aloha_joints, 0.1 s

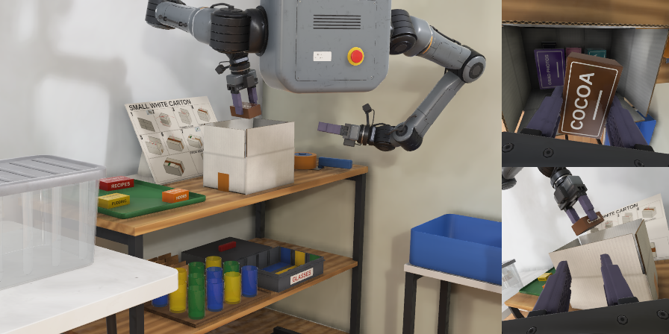R joints 52 71 -121 113 52 32 -114, 375 -187 212, 52 85 14, 85 -49 -16, 40. L joints 100 22 -100 95 -69 6 6, 514 28 265, 10 -21 -97, 35 -91 23, 54. Torso joints 562. Base. Camera -1909 893 551, 92 -34 -19, -34 -94 1
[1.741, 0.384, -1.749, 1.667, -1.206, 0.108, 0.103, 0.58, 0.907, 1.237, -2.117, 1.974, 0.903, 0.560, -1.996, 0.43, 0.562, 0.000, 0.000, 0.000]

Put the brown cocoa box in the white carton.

[1.721, 0.215, -1.724, 1.506, -1.211, 0.090, 0.227, 0.53, 0.907, 1.236, -2.117, 1.973, 0.904, 0.561, -1.996, 0.43, 0.562, 0.000, 0.000, 0.000]
